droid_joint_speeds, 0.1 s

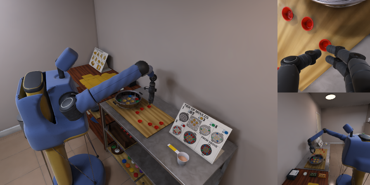R joints 114 1 -130 76 -73 37 108, 839 -1 81, -16 -18 -97, 64 73 -24, 11, tips 0 -18 177, 15 15 178, -15 16 178. Torso joints 584. Base. Camera 60 -1252 1093, 39 76 -52, 90 -44 2

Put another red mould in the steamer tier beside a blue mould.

[-0.13, -0.04, 0.01, -0.04, 0.04, -0.09, 0.05, 0.93, 0.000, 0.000, 0.000, 0.000, 0.000, 0.000, 0.000, 0.000, 0.000, 0.001, 0.000, 0.000, 0.00]
